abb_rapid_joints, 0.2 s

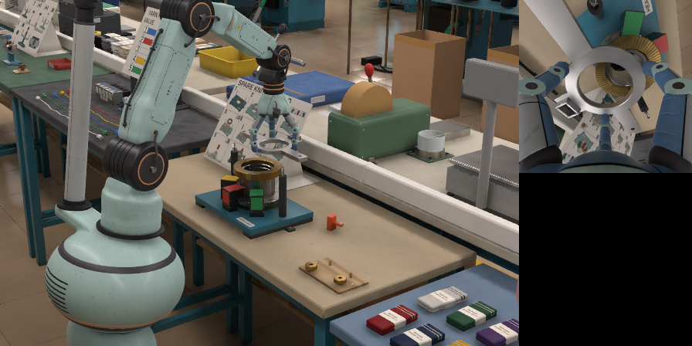R joints -10 13 100 -2 57 -106, 454 75 212, 1 0 -100, -45 89 -1, 112, tips 0 -64 147, 56 31 147, -56 31 147. Torso joints 260. Base. Camera -891 -1615 937, 57 74 -35, 79 -61 0
MoveAbsJ [-9.5,13.4,100.4,-2.1,57.2,-106.1], vmax, fine, tool0;
g_MoveTo 111.6;
Set_thumb [0.0,-63.8,147.5];
Set_index [55.9,31.3,146.7];
Set_middle [-55.5,30.9,146.8];
Set_torso [259.7];
Set_base [0.0,0.0,0.0];

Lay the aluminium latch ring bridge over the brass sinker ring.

MoveAbsJ [-13.0,10.1,105.5,-2.3,55.9,-102.6], vmax, fine, tool0;
g_MoveTo 96.9;
Set_thumb [0.0,-31.0,145.2];
Set_index [10.9,7.1,138.4];
Set_middle [-11.0,6.9,138.6];
